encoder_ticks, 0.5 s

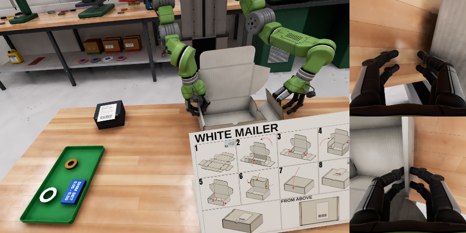R joints -12 -6 29 77 150 122 -124, 456 -67 72, -2 21 -98, 10 -97 -21, 3, tips 19 -9 146, 18 10 145, -18 10 145, -18 -10 146. L joints 28 -14 45 56 159 116 -151, 422 292 29, 3 -33 -94, 9 -94 34, 39, tips 18 28 147, 18 -28 147, -18 -27 147, -18 28 146. Torso joints 822. Base. Camera 1128 -104 601, -77 -8 -63, -2 99 -10
1915,1983,2375,2924,3753,3437,633,3,19,-9,146,18,10,145,-18,10,145,-18,-10,146,2367,1891,2554,2689,3857,3373,326,39,18,28,147,18,-28,147,-18,-27,147,-18,28,146,822,0,0,2048

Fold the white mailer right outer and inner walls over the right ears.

1916,1988,2368,2917,3759,3430,636,0,19,19,129,18,-26,122,-18,-26,122,-18,27,120,2369,1873,2578,2701,3900,3440,301,39,18,28,147,18,-27,146,-18,-27,147,-18,28,147,821,0,0,2048
